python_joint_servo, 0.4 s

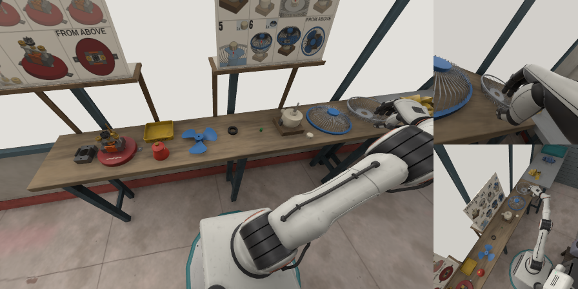R joints 75 47 64 69 51 -113, 469 -760 848, 48 -25 -84, 74 -41 54, 45, tips 21 33 177, 30 99 178, 6 100 178, -18 101 173, -39 103 155. Torso joints 307. Base. Camera 16 141 1369, 62 -10 -77, -16 -99 0
arm.servo_j([1.307, 0.822, 1.120, 1.209, 0.882, -1.969])
arm.gripper.move(0.045)
arm.move_thumb(0.021, 0.033, 0.177)
arm.move_index(0.030, 0.099, 0.178)
arm.move_middle(0.006, 0.100, 0.178)
arm.move_ring(-0.018, 0.101, 0.173)
arm.move_little(-0.039, 0.103, 0.155)
torso.move(0.307)
base.move(0.000, 0.000, 0.000)

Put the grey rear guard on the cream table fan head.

arm.servo_j([1.302, 0.835, 1.114, 1.226, 0.871, -1.981])
arm.gripper.move(0.037)
arm.move_thumb(0.021, 0.038, 0.177)
arm.move_index(0.030, 0.095, 0.178)
arm.move_middle(0.006, 0.096, 0.178)
arm.move_ring(-0.018, 0.096, 0.173)
arm.move_little(-0.039, 0.098, 0.155)
